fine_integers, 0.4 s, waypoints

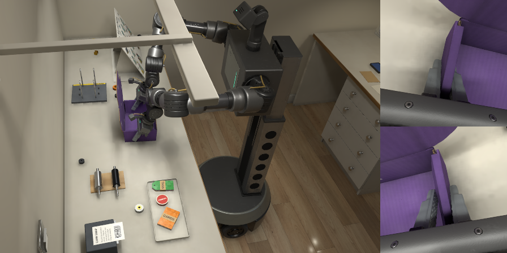R 606 -102 38, 48 3 -88, -1 -100 -4, 21. L 607 123 28, 46 0 -89, 0 -100 0, 10. Base. Camera 612 1417 1341, -15 -71 -69, -99 14 7
60556,-10217,3834,-30108,315,-7690,2055,60733,12273,2764,30523,65,7438,950,0,0,0

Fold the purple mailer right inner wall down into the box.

60668,-10839,3234,-30455,252,-7598,986,60931,12244,2564,30520,39,7597,886,-8,0,-14
